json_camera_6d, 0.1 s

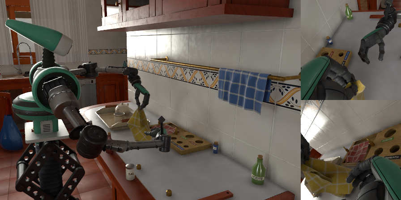R -3 166 1298, -71 2 70, 70 -10 71, 31, tips 15 24 125, 21 70 125, 4 70 125, -12 70 122, -28 73 109. L -62 39 1407, -21 98 -6, -91 -17 38, 0, tips 19 -50 120, 22 -61 127, 4 -50 122, -13 -50 122, -27 -52 109. Base. Camera 591, -1 -97 -23
{"right": {"position": [-0.003, 0.166, 1.298], "rotation": [-0.083, -0.995, -0.060, 0.699, -0.101, 0.708], "gripper": 0.031, "thumb": [0.015, 0.024, 0.125], "index": [0.021, 0.070, 0.125], "middle": [0.004, 0.070, 0.125], "ring": [-0.012, 0.070, 0.122], "little": [-0.028, 0.073, 0.109]}, "left": {"position": [-0.062, 0.039, 1.407], "rotation": [-0.364, -0.138, -0.921, -0.907, -0.171, 0.384], "gripper": 0.000, "thumb": [0.019, -0.050, 0.120], "index": [0.022, -0.061, 0.127], "middle": [0.004, -0.050, 0.122], "ring": [-0.013, -0.050, 0.122], "little": [-0.027, -0.052, 0.109]}, "base": [0.000, 0.000, 0.000]}

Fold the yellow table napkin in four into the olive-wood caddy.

{"right": {"position": [0.003, 0.156, 1.333], "rotation": [-0.067, -0.993, -0.101, 0.659, -0.120, 0.743], "gripper": 0.032, "thumb": [0.015, 0.024, 0.125], "index": [0.021, 0.070, 0.125], "middle": [0.004, 0.070, 0.125], "ring": [-0.012, 0.070, 0.122], "little": [-0.028, 0.073, 0.109]}, "left": {"position": [-0.062, 0.039, 1.407], "rotation": [-0.364, -0.139, -0.921, -0.907, -0.170, 0.384], "gripper": 0.000, "thumb": [0.020, -0.075, 0.105], "index": [0.020, -0.035, 0.115], "middle": [0.004, -0.046, 0.120], "ring": [-0.013, -0.050, 0.122], "little": [-0.027, -0.052, 0.109]}, "base": [0.000, 0.000, 0.000]}
